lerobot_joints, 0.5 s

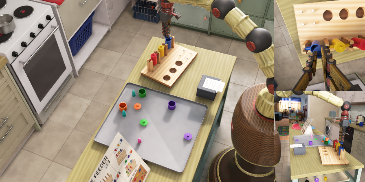R joints 48 47 16 50 1 67 -14, 559 -580 191, 0 1 -100, 56 83 1, 11. Torso joints 248. Base. Camera 557 1011 1580, 9 -63 -77, -100 -6 -7
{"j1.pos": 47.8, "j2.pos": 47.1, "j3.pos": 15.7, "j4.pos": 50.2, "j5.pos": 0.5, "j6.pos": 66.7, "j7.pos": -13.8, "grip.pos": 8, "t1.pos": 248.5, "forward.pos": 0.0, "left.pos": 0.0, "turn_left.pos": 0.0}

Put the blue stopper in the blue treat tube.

{"j1.pos": 48.7, "j2.pos": 48.8, "j3.pos": 15.5, "j4.pos": 49.0, "j5.pos": 0.2, "j6.pos": 66.2, "j7.pos": -16.9, "grip.pos": 0, "t1.pos": 248.5, "forward.pos": -0.1, "left.pos": -0.2, "turn_left.pos": 0.0}
